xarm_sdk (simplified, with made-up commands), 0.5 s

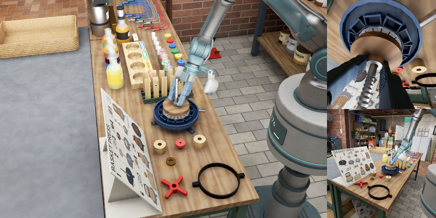R 535 -177 114, 38 39 -84, -71 70 0, 33. Camera 700 940 1034, -7 -76 -65, -100 9 -1
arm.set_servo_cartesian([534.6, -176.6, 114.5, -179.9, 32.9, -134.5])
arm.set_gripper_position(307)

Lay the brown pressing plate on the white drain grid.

arm.set_servo_cartesian([534.8, -176.8, 114.5, -180.1, 32.8, -134.6])
arm.set_gripper_position(450)
